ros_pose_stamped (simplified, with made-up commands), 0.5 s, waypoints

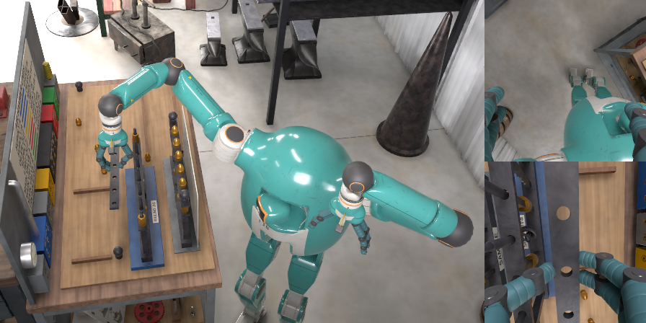R 249 -548 1110, 13 2 -99, 59 -81 6, 21, tips 0 -18 143, 12 20 145, -12 20 146. L 276 207 1276, 0 0 -100, 0 -100 0, 126, tips 0 75 145, 12 -74 147, -12 -74 147. Base. Camera 1161 296 2446, -62 -27 -73, -45 89 6
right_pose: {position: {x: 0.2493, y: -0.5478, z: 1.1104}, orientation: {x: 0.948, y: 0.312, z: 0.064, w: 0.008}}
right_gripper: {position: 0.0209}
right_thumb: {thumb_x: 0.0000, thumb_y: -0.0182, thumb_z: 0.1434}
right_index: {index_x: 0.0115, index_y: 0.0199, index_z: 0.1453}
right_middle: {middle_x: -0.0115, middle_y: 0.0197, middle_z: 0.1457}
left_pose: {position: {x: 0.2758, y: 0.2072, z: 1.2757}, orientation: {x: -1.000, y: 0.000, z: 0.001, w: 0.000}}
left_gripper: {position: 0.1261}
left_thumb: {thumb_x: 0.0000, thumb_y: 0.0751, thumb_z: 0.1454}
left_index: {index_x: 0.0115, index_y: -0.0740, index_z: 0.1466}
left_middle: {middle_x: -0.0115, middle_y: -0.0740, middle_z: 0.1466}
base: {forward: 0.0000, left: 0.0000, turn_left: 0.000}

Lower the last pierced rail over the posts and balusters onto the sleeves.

right_pose: {position: {x: 0.2494, y: -0.4925, z: 1.1550}, orientation: {x: 0.946, y: 0.323, z: 0.001, w: 0.017}}
right_gripper: {position: 0.0063}
right_thumb: {thumb_x: 0.0000, thumb_y: 0.0203, thumb_z: 0.1172}
right_index: {index_x: 0.0115, index_y: -0.0143, index_z: 0.1281}
right_middle: {middle_x: -0.0115, middle_y: -0.0145, middle_z: 0.1283}
left_pose: {position: {x: 0.2759, y: 0.2077, z: 1.2754}, orientation: {x: -1.000, y: 0.000, z: 0.001, w: 0.000}}
base: {forward: -0.0002, left: -0.0001, turn_left: 0.000}
